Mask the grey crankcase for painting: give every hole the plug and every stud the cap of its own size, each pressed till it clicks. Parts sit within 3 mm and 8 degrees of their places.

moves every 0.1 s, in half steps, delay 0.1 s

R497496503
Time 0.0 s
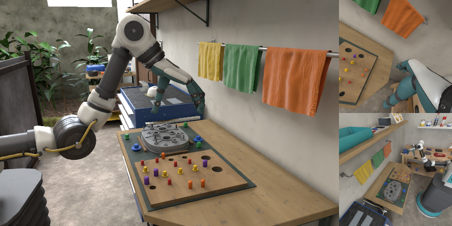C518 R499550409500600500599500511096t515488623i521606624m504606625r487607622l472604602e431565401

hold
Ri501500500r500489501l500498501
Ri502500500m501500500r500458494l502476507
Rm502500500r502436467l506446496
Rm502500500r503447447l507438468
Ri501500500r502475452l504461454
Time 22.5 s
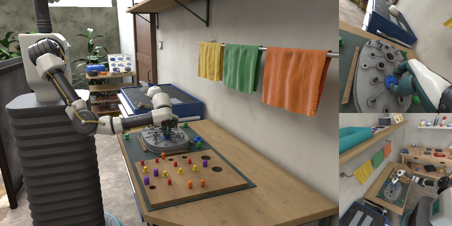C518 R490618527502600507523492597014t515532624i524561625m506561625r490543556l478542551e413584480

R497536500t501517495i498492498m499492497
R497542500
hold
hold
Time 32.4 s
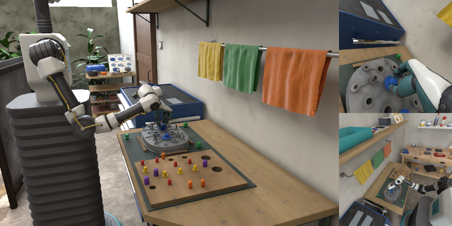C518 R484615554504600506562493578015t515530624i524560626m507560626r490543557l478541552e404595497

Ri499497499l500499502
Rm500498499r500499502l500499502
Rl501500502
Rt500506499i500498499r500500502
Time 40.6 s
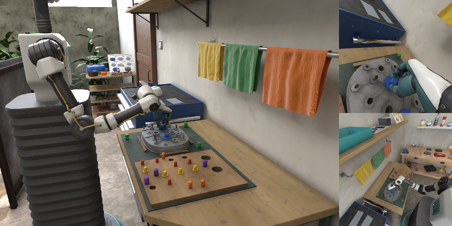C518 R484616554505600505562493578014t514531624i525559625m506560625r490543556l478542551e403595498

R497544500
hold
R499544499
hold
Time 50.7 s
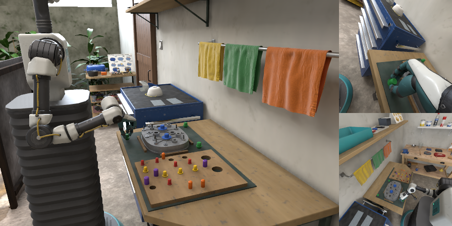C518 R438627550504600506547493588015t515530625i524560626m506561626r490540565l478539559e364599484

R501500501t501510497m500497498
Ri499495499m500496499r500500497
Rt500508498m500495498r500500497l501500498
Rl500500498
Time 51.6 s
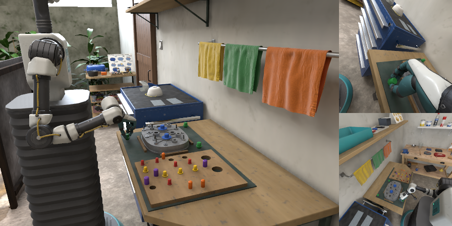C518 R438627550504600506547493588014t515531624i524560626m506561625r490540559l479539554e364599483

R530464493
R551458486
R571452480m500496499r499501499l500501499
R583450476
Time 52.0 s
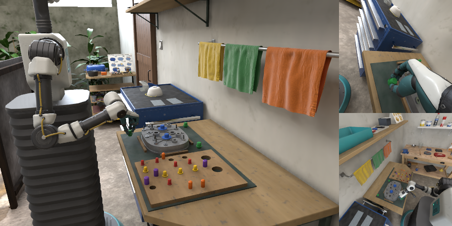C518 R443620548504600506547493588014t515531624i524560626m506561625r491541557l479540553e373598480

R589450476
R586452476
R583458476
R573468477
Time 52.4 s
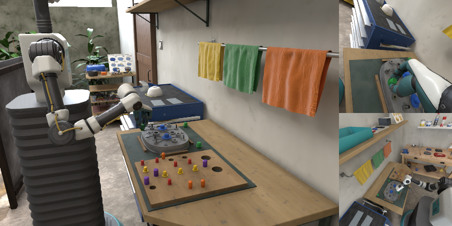C518 R461610543503600506547493588014t515531624i524560626m506561626r490542557l478541552e392593477

R562478483i499495498m500495498r500501500l500501499
R545488489t501510497r500502499
R530496493t501509498m500496498
R516500496r500501500
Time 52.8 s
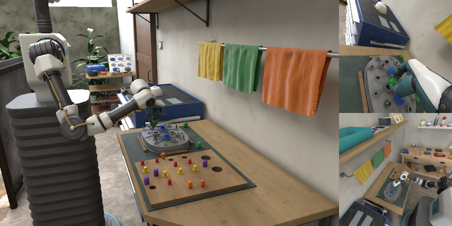C518 R475606539503600506547493588014t515531624i524560626m507561626r490542556l478542551e403589478

R504502499
R499504501i499496499
hold
R497500503
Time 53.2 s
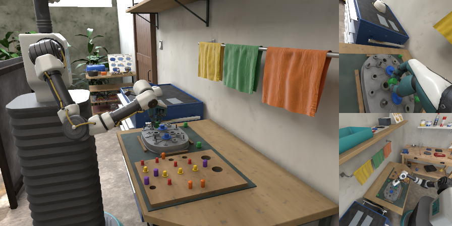C518 R477607538503600506547493588014t515531625i524560625m507560625r490543556l478542551e404589478

hold
hold
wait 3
R496496501
hold
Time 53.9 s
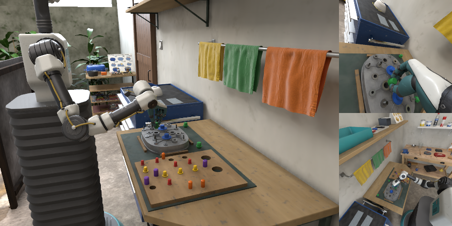C518 R477607538504600506547493588014t515531625i524561626m507561625r490543556l478542551e403589478

hold
R499496501
hold
R499498501
R499510501
R499522501
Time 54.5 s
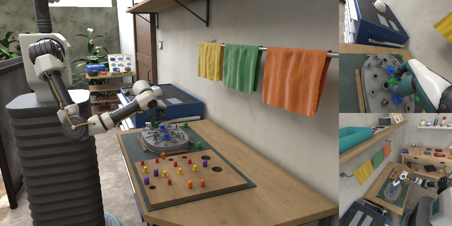C518 R477607538504600506547493588014t515531625i524561626m507561625r490543556l478542551e403589478

R499524501
R499520501
R499518501
R499514501
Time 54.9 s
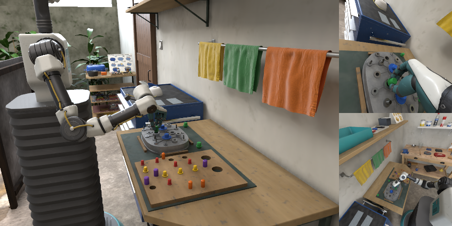C518 R477612538503600506547493588014t515531625i524561626m507561625r490543556l478542551e401590479

R500510503
R500506503
hold
hold
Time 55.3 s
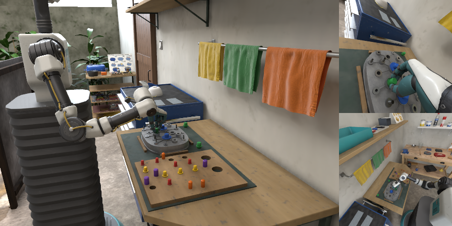C518 R477615538504600506547493588014t515531625i524560626m507561625r490543556l478542551e400591479

hold
R499506501t502512497i499494498m499494498
R499514501t502513496
R497520500
R499528499t502515496i499493498m500494498
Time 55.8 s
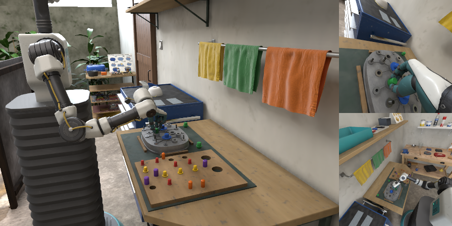C518 R477616538504600507547492588013t515532624i524560625m506560625r490543556l478542551e400591479

R499532499t502516495m500493497
R499538499t502518494i499492497m500493497
R499536499
Rr500500499
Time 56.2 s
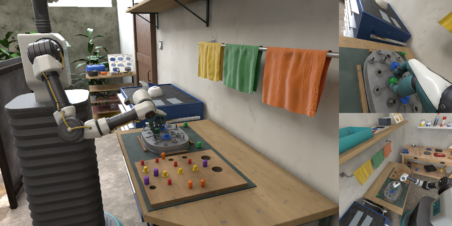C518 R476616538505600507547491588012t515532624i524560625m506560624r490543556l478542551e399591479

hold
hold
R500520500t501513497i498494499m500494499
R501504501t501510498i499495499m500496499
R500494503t501508499i499496499m500497500
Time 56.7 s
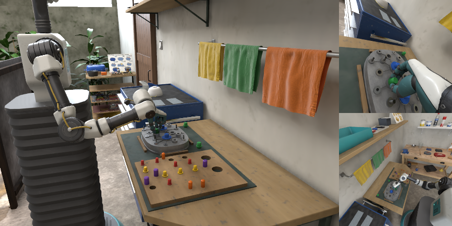C518 R477616538504600506547492588013t515532624i524560625m506560624r490543556l478542551e400591479

R500486503t500507499r500500501
R500486503t500506499i499497499m500498500l501499501
R500488503i499497499r500499502l501499502
Rt500506498i499498499r500499503l501499503
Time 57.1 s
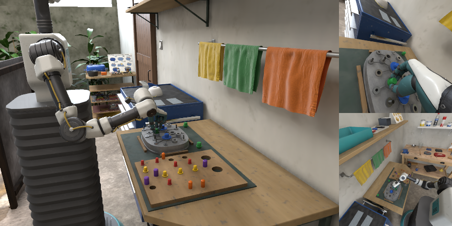C518 R477615538503600506547493588015t515531625i524560626m506560625r490543556l478541551e400591479

Rt500505498m500499499r500499503
Rl500499502
Rt500505499r500499502
Rt500504500i500498500
R499494501t500501500i500499500m500499500r500500499
R499492501t500499500i500501500m500501500r500501499l500501499
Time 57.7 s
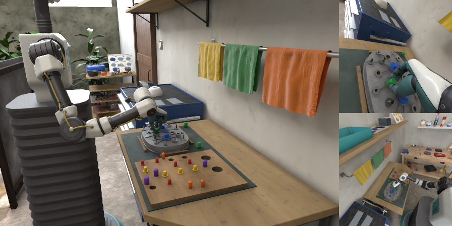C518 R477615538504600506547493588015t515530625i524561626m506560625r490541561l478540554e400591479

R499484501500502500500t500497499i500503499m500504500
R501476501500504500500t500495500i500506500m500506500
R520468494500504500500t500494500i500507500m500508500r500500502l501499502
R544468487499506501500t500497500r500500503l501498503
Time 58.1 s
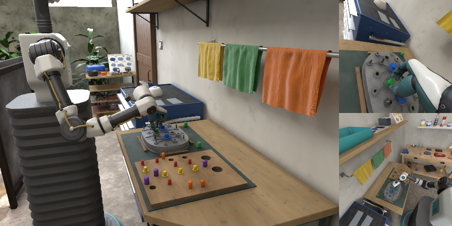C518 R477612538504600506548493587021t515528624i524564625m506563625r490542559l478541554e401590478

R569474479499506501500
R586484473500508500500r500500502l501499503
R596492469500508500500r500500502l500500502
R596500469500508500500
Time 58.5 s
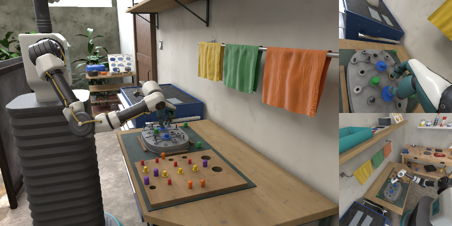C518 R491607533503600506552493585029t515525624i524569625m506569625r490542562l479539557e411586480

R597508470499508499500r500500502l500500501
R596514471500508497500r500499501l500500502
R589522473500508497500
R579526474499508499500r500499501
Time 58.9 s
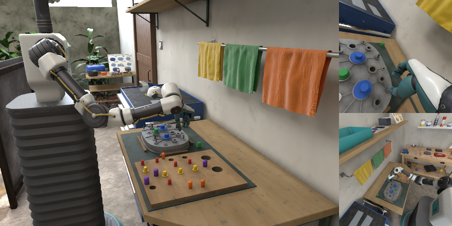C518 R511609527503600506557493582030t515525624i524569625m506569625r490542565l479539559e424578486

R564528479499508499500
R548526486
R528522491499504499500
R516514496499504499500
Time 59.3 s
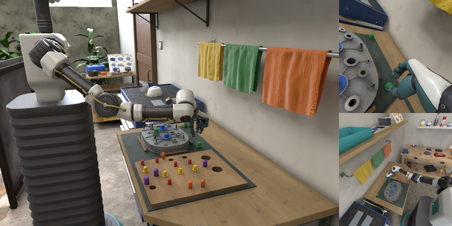C518 R526615522503600506561493579030t515525624i524569625m506569625r490541566l478539560e434568491

R506510497
R500504500
hold
hold
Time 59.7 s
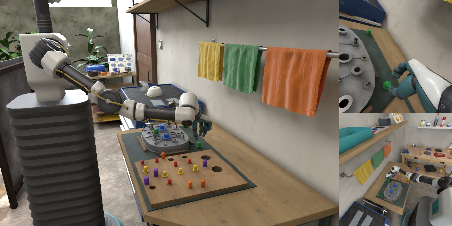C518 R528618521504600506562493578030t515525624i524569625m506569625r490541566l478539560e436566492

hold
R496510501
R494522503
R494528503
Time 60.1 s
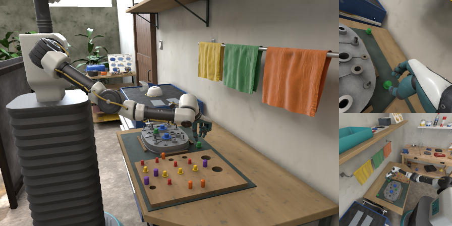C518 R528620521504600505562493578030t515525624i524569625m506569625r490541566l478539560e436566492

R497526503
R499520501
R499514501t500505500i500495500m500495500
R496506501
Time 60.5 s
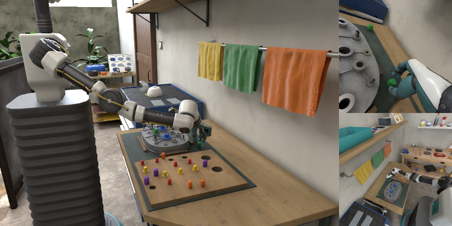C518 R528626521504600506562493578029t515525624i524569625m506569625r490541566l478539560e437566494

R496502501t500505500i500494500
Rt500505500i500494500m500495500
Rt500504500i500494500m500495500
Rt500505500i500494500m500495500
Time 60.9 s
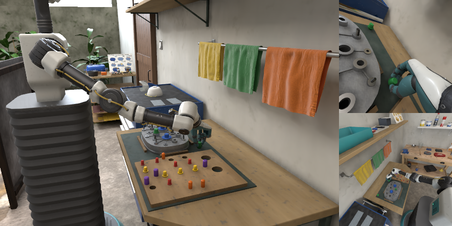C518 R528627521504600505562493578017t515531625i524562626m506563625r490541566l478539560e437566494

Rt500502499i499498499m500500499
Rt501507498i499497499m500499499r500500499l500500499
Rt501512496i499496498m500497498r500500497l501500497
Rt501511497
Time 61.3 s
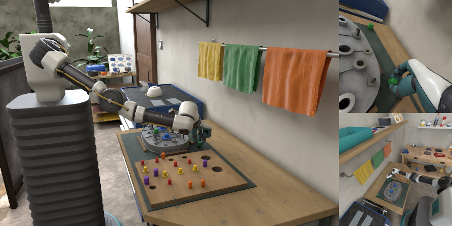C518 R528627521504600505562493578015t515531624i524560626m506562625r490541565l478539560e437566494

R494496500t501508498r500500497l501501497
Rt501507498r500500497l501501497
hold
Rr500500497l500500498
